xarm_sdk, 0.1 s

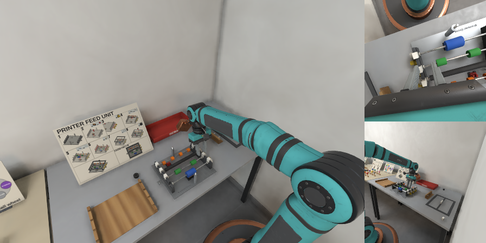R 473 -177 101, -23 10 -97, 35 94 1, 31. Camera 143 375 793, 51 -61 -61, -78 -63 -1
arm.set_servo_cartesian([472.6, -176.9, 101.2, 179.3, -14.6, 159.9])
arm.set_gripper_position(237)

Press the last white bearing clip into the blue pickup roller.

arm.set_servo_cartesian([435.3, -239.6, 101.4, 180.0, -11.6, 158.2])
